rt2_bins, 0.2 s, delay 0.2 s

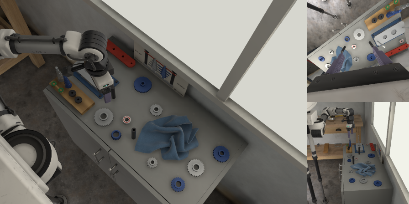R 541 89 266, 0 0 -100, 32 95 0, 87. Base. Camera 292 -294 1081, 37 25 -90, 67 -73 7

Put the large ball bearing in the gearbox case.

0 133 122 106 128 128 100 84 128 128 128
